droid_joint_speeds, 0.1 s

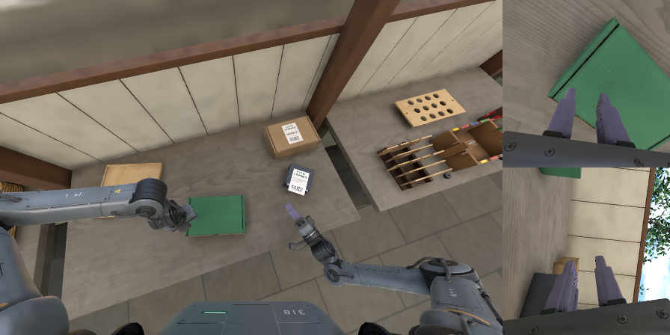R joints 16 52 -105 100 67 14 115, 321 -158 109, 81 58 -3, -14 24 96, 26. L joints 81 56 -116 135 -68 -27 19, 264 244 144, 0 0 -100, 56 -83 0, 30. Torso joints 772. Base. Head 0 69. Camera 216 0 839, 36 0 -93, 0 -100 0

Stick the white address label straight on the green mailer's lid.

[-0.54, -0.01, 0.64, 0.12, 0.09, -0.27, 0.79, 0.72, 0.22, 0.48, 0.05, -0.28, 0.03, 0.37, -0.73, 0.69, -0.007, 0.000, 0.000, 0.00, 0.00, 0.00]
